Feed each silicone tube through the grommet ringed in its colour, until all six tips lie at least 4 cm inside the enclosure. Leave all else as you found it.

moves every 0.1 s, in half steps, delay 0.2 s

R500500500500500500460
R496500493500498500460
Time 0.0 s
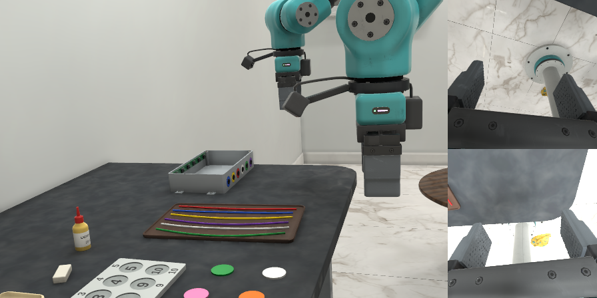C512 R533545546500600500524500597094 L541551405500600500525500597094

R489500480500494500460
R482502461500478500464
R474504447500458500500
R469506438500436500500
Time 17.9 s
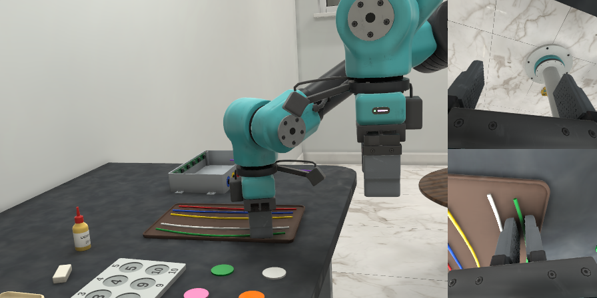C512 R507589462500600500496500400012 L541551405500600500525500597094

hold
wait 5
R500498500
hold
hold
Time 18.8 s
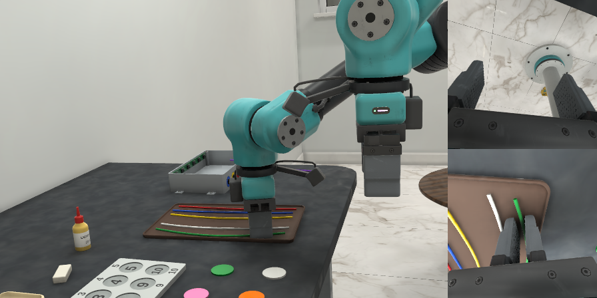C512 R507589462500600500496500400012 L541551405500600500525500597094

hold
R488500503498504501500
R479500506498506501500
R479500506500506500500
R485500504
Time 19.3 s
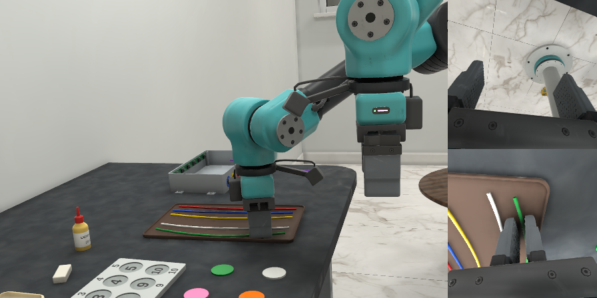C512 R506588463500600500495500400012 L541551405500600500525500597094

R492502502500502500500
hold
hold
hold
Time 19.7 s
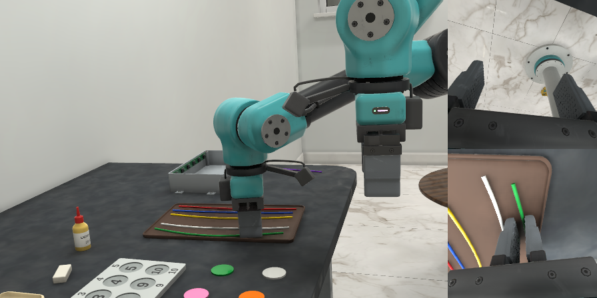C512 R503589464500600499492499400012 L541551405500600500525500597094

R500498500502500501488
hold
hold
R500502500
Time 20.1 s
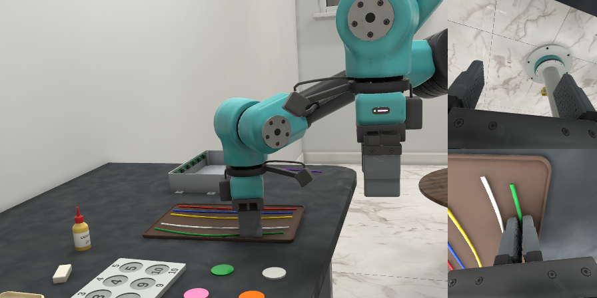C512 R503588464500600500492500400003 L541551405500600500525500597094

hold
hold
hold
hold
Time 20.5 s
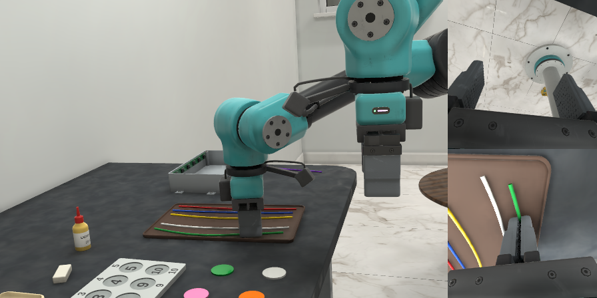C512 R503589464500600500492500400003 L541551405500600500525500597094

R500482500
R501462502
R502432506
R506408513499502498500
R512390528499516498500
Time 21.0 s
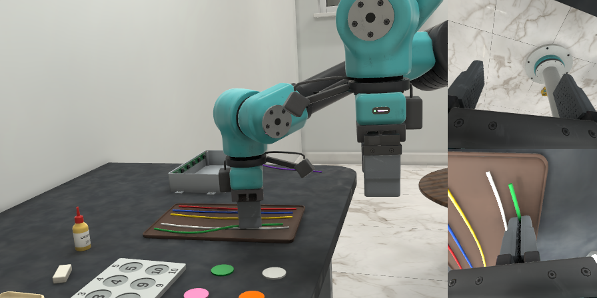C512 R503583464500600500492500400003 L541551405500600500525500597094

R516390545499534498500
R522400560499558498500
R526430566499578496500
R528448575499590498500
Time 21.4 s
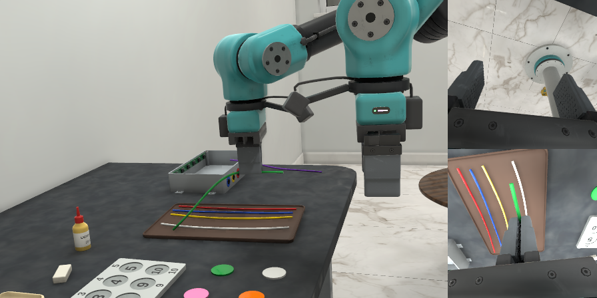C512 R505562470500600500479500402003 L541551405500600500525500597094

R530464581499594498500
R530478583498592499500
R531490585497592497500
R533496586498592499500
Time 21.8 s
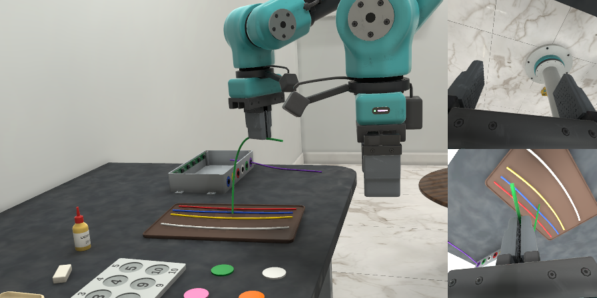C512 R511550488501600498419500441003 L541551405501600500525500597094

R532502589498594499500
R529504587498594501500
R529510585498592501500
R529512585498592501500
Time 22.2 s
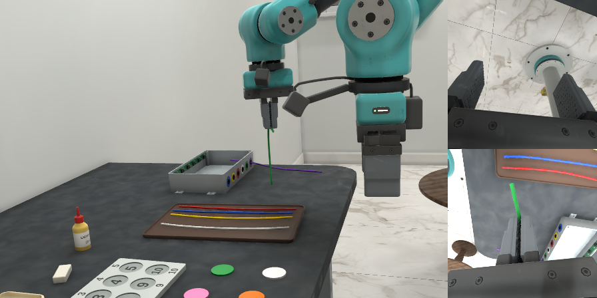C512 R518549507500600495400500508003 L541551405500600500525500597094

R527516586498590501500
R525520586499592502500
R525528586499592502500
R522534583499590502500
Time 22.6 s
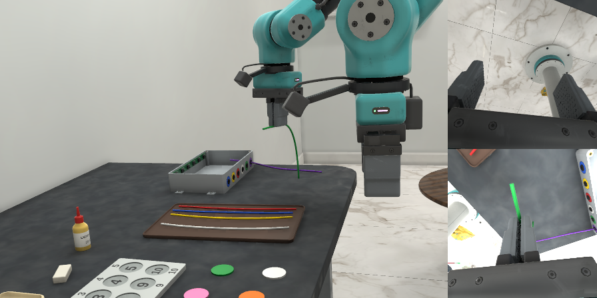C512 R524552526495600495429500570003 L541551405500600500525500597094

R518538584499592502500
R515546581501590502500
R509558580501584502500
R493574585501566502500
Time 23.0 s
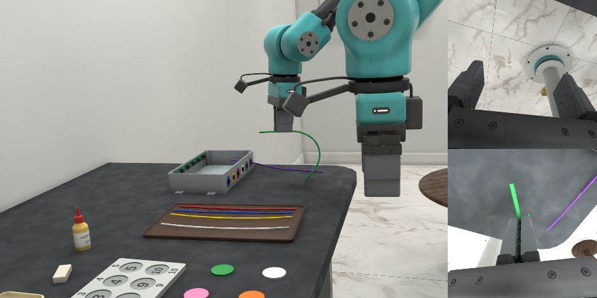C512 R528560545491600499491500600003 L541551405500600500525500597094

R478584582501544502500
R469578564502522501500
R466564542
R471544522
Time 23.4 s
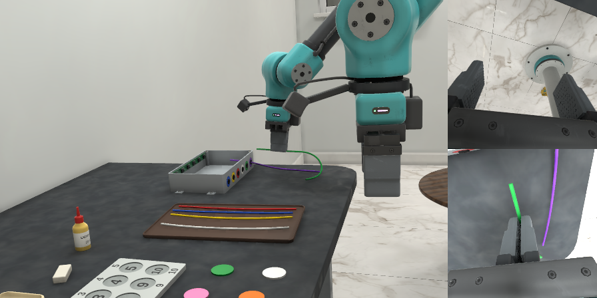C512 R526576563491600503534500594003 L541551405500600500525500597094

R478528512
R485514506
R490510503
hold
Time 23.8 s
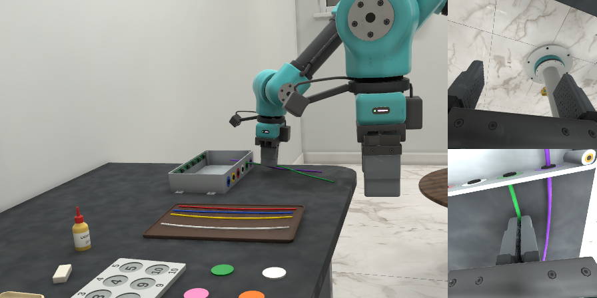C512 R520585567490599504534500594003 L541551405500600500525500597094

hold
hold
R507500496498500501500
R515500494
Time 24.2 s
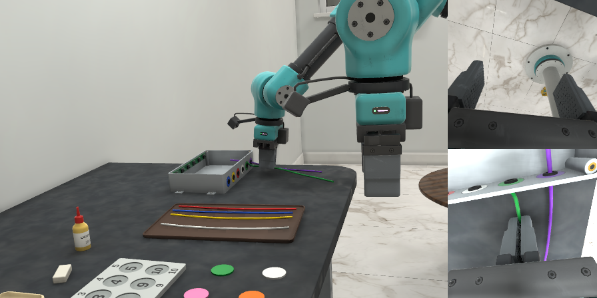C512 R519586567490599504534500594003 L541551405500600500525500597094

R517500493
R515500494
R513500494
R508500498
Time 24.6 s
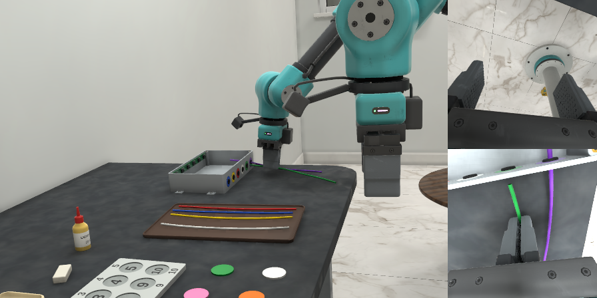C512 R522586566490599503534500594003 L541551405500600500525500597094

R504500499
hold
hold
hold
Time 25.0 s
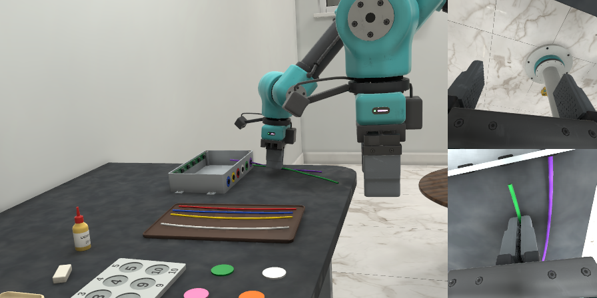C512 R523586566490599503534500594003 L541551405500600500525500597094

R495500503
R491502504502502499500
R491504504
R491502504500500500500
R493500504
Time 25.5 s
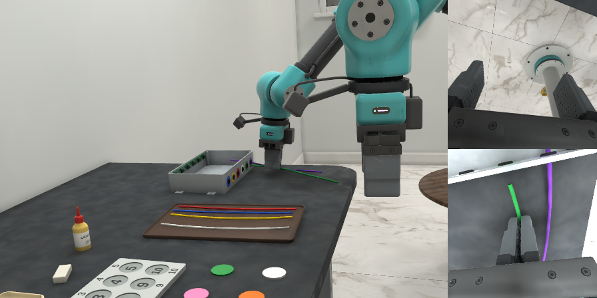C512 R522586566490599504535500594003 L541551405500600500525500597094

R493500504
R495500503
R495500503
R492500502
